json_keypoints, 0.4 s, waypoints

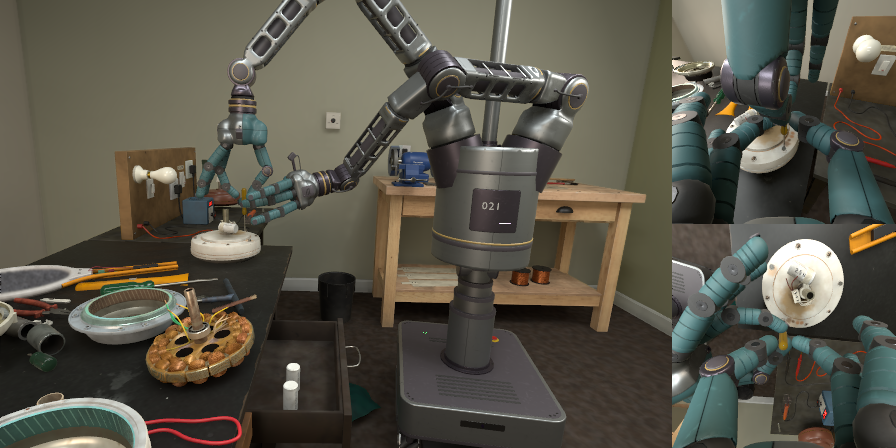R 309 -805 331, 0 0 -100, 28 -96 0, 24, tips 0 -26 231, 37 125 231, 0 26 234, -37 126 232. L 305 -793 294, 51 -83 -22, -86 -52 -1, 11, tips 0 21 231, 37 -132 230, 0 -18 234, -37 -125 232. Camera 1490 -345 496, -97 -13 -21, -14 99 4
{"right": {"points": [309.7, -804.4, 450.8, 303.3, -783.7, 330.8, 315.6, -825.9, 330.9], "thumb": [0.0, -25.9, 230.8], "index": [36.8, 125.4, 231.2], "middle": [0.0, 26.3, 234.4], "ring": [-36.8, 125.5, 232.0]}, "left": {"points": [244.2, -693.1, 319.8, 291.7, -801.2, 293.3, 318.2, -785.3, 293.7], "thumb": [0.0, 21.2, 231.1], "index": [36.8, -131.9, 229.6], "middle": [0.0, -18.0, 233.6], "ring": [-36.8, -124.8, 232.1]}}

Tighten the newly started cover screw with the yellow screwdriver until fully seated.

{"right": {"points": [308.6, -804.9, 451.9, 288.0, -797.9, 331.9, 327.8, -812.9, 331.8], "thumb": [0.0, -26.9, 231.8], "index": [36.9, 157.4, 211.4], "middle": [0.0, 24.3, 234.4], "ring": [-36.9, 161.4, 208.5]}, "left": {"points": [243.9, -692.7, 319.0, 295.9, -798.0, 292.5, 313.1, -787.7, 292.7], "thumb": [0.0, 10.2, 226.9], "index": [36.9, -131.4, 229.9], "middle": [0.0, -2.9, 227.7], "ring": [-36.9, -124.3, 232.3]}}
